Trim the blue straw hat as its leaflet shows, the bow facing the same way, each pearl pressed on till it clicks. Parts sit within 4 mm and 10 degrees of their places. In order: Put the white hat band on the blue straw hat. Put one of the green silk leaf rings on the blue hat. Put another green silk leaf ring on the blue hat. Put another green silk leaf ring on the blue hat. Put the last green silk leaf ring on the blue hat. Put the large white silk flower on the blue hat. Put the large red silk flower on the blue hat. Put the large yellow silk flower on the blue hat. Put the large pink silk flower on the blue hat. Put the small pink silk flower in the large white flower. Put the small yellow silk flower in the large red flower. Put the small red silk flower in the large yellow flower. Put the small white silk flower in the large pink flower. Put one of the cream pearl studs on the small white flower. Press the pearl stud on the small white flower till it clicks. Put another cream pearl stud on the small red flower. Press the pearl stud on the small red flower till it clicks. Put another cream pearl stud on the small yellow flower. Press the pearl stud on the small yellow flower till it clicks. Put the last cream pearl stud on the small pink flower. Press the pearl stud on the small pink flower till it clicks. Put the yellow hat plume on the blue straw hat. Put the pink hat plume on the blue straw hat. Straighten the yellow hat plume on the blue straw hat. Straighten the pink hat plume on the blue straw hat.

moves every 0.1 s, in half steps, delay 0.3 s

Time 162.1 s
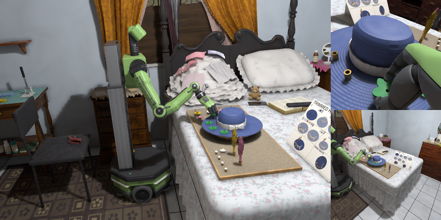C522 R568692706536593510536495407020t515521624i515568625m507543569r490541561e477687712

R501506504
R501512502500498500500
R501518502
R500522500500498500500
R500522502500498500500
hold
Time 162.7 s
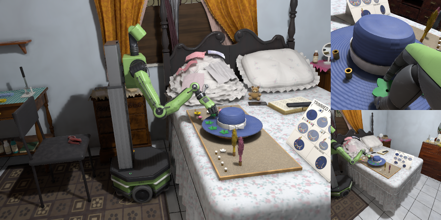C522 R568694707536593510537495407020t515521624i515568625m507543569r490541561e477687712

R501508502
hold
hold
Ri500498500
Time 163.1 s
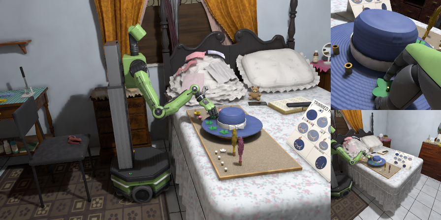C522 R568697707536593510538496408019t515521624i515568625m507543569r490541561e475688712

Rt500501500i500499500
Rt500499500i500501500
Rt500497500i500502500
Rt500496500i500504500
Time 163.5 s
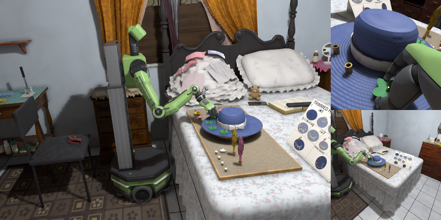C522 R568697707536593511538496408020t515521624i515568625m507543569r490541561e475688712

Rt500495500i500505500
Rt500488500i500514500m500500503r500499502
Rt500487500i500515500m500500504r500499504
Rt500488500m500500504
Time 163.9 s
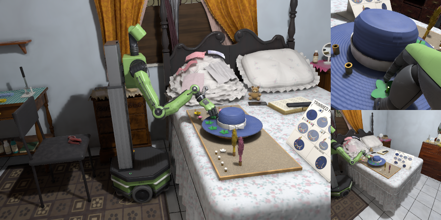C522 R568697707536593511538496408024t515518624i515571625m507543569r490541561e475688712

Rt500492500m500500503r500500503
Rt500495500i500502500
hold
R500498502
